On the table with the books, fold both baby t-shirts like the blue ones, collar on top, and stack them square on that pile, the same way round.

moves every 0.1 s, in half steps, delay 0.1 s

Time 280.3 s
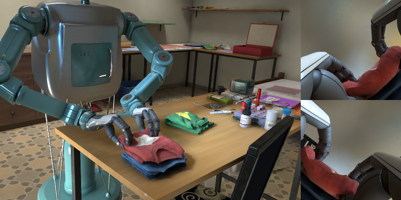C516 R486592455565565462551425458018t515531624i521563625m504565625e376549480 L505592471529565430465576555028t515475624i521432625m504431626e516547574

hold
Lt500499500i500501500m500501500
R499500502t500499500i500501500 Lt501495499i500504499m500502499
Ri500502500 Lt500497500i500503500m500503500
Rt500503500i500499500m500499500 Lt500495499i500503499m500502499
Rt501507498i500496499m500498499 Lt501486497i500509498m500505499
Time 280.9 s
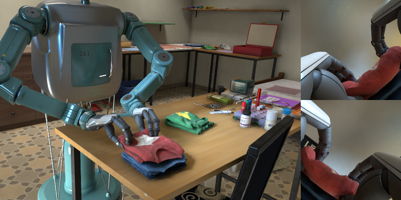C516 R485592455565565462551425458019t515530624i521564625m504565625e376550480 L505592471529565430465576555023t515472624i521435625m504433625e516547574

Rt501510498i500494499m500497499 Lt502476492i499515495m500508497
Rt501510497i500494498m500497499 Lt503476491i499516495m500509497
R499502502t501514495i500491497m500495498 Lt502481492i499513495m500508497
Rt502518493i499488496m500493498 L499500502i500514495
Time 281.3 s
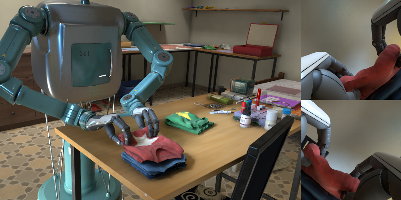C516 R485592455565565461551425458006t516539622i521558624m504561624e376550480 L505592471529565430465576555004t516460621i520441623m504440623e516547574

Rt502520491i499486494m500493497 Lt502480491i500515494m501506498
Rt502521491i499485494m500493498 Lt502479491i500516494m501506498
Rt503522490 Lm501507498
R499500502i499484494m500493498 Li498517494
Rt503522490 Lt502478490m500508497
